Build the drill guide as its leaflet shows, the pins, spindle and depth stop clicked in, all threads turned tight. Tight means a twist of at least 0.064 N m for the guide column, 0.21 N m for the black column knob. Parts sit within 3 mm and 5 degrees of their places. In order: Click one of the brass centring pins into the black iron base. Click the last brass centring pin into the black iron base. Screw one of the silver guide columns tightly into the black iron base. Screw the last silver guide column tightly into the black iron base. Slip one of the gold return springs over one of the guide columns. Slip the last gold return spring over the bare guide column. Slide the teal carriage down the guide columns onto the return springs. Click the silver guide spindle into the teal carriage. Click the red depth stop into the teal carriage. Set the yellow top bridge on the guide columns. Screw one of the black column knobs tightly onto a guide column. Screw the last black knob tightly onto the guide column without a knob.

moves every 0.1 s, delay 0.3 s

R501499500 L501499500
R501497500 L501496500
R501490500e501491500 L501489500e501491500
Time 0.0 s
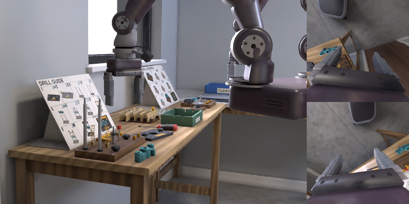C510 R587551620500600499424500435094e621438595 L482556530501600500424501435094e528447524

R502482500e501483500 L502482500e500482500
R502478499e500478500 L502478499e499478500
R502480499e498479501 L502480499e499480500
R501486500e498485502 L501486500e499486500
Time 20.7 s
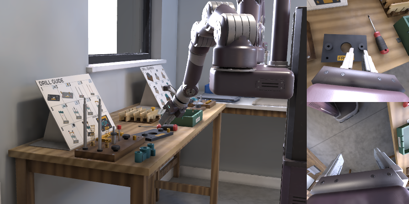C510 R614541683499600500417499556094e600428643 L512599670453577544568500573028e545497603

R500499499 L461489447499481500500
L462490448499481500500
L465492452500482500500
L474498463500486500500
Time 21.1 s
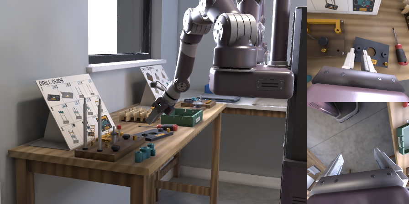C510 R614541683499600500417499556094e600429643 L496594648445578531548499587024e537487597

L483503475499491500500
L492506487499495500500
L497506495
hold
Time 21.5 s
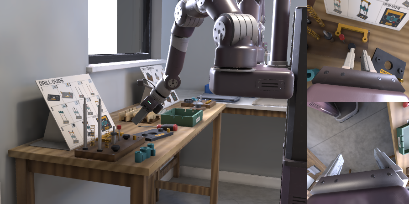C510 R614541683499600500417499556094e600429643 L484592631440578518528499596024e531485592

hold
hold
L500503499500500501500
L500508499
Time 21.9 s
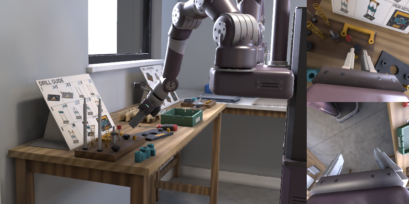C510 R614541683499600500417499556094e600428643 L483594629439578516525500597024e531486592

L500515499
L499521499
L499522499
L500519499
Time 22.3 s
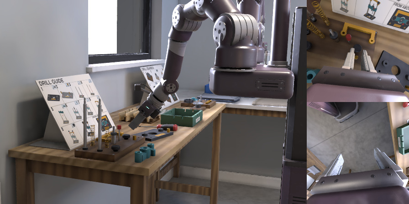C510 R614541683499600500417499556094e600428643 L483597629439578516525500597024e530490593

L501512499
L501506499
hold
L500500499
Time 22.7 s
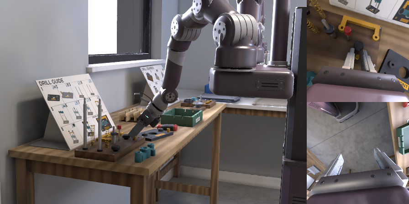C510 R614541683499600500417499556094e600428643 L483606629439578516525500597024e530497594

L500499499500500500476
hold
hold
hold
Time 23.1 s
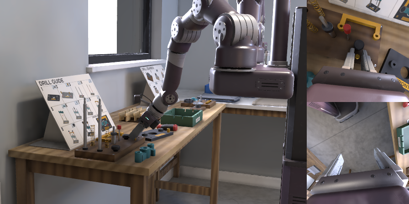C510 R614541683499600500417499556094e600428643 L483606629439577516525500597013e530498594

hold
L500497499
L500494499
L500488499
L500482499
L500482498
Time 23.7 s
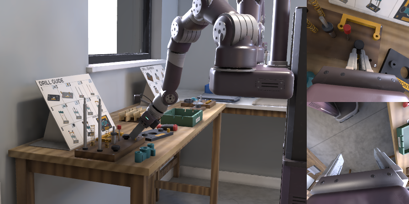C510 R614541683499600500417499556094e600428643 L483606629439577516525500597012e530497594

L500486499
L500492499
hold
hold
